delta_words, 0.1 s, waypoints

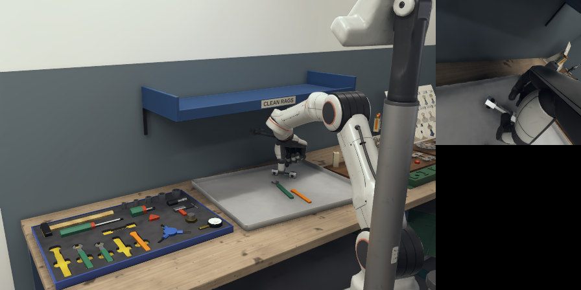R 271 584 1564, 5 99 10, 44 -11 89, 20, tips 24 37 155, 24 96 156, 9 61 105, -14 57 94, -31 55 85. Base. Camera 1436, 0 29 96, 100 1 0

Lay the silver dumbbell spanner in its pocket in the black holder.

R down 4 tipaway 0 close 2t500502500i500497500m500500499r500501499l500501500 B500500501
